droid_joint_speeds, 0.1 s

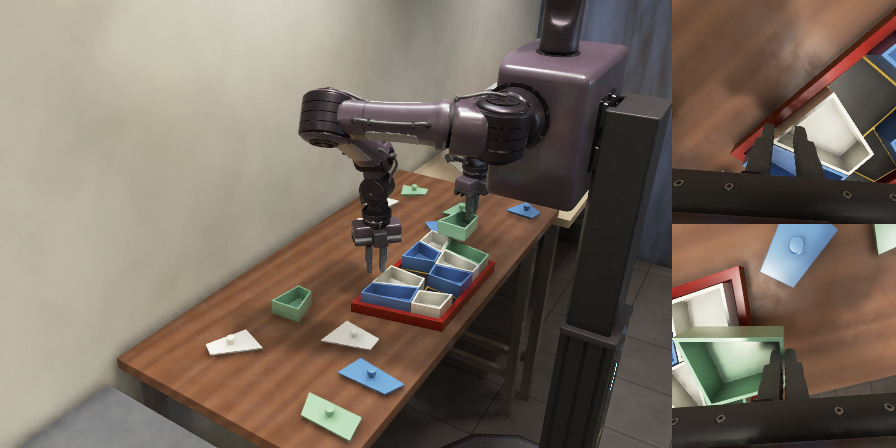R joints 79 67 -112 132 -67 -25 -17, 285 -236 951, 0 0 -100, -21 -98 0, 3. L joints 93 25 -125 108 -56 -7 -56, 382 99 929, -1 0 -100, -73 -69 0, 20. Torso joints 869. Base. Camera -284 1244 1739, 50 -73 -46, -83 -56 -1

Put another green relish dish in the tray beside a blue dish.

[0.02, -0.96, 0.13, -0.29, -0.18, 0.13, -0.80, 1.00, 0.01, 0.30, 0.00, -0.19, 0.03, 0.09, 0.13, 0.82, 0.001, 0.000, 0.000, 0.00]
